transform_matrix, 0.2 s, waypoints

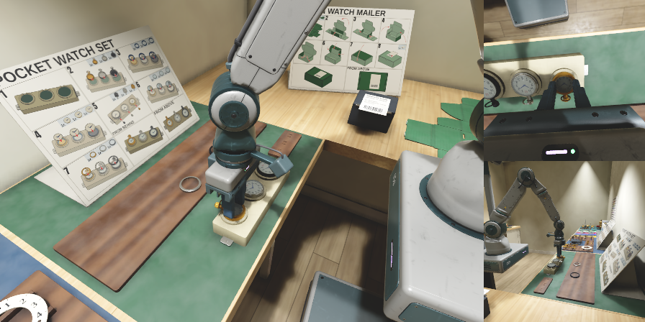R 455 143 58, 0 0 -100, 8 100 0, 29. Base. Camera 300 467 468, 31 -71 -64, -91 -41 2
matrix: -0.997 0.081 0.005 0.455 0.081 0.997 0.000 0.143 -0.005 0.000 -1.000 0.058; gripper: 0.029
base: 0.000 0.000 0.000

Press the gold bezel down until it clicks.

matrix: -0.998 0.069 0.002 0.455 0.069 0.998 0.001 0.143 -0.002 0.001 -1.000 0.051
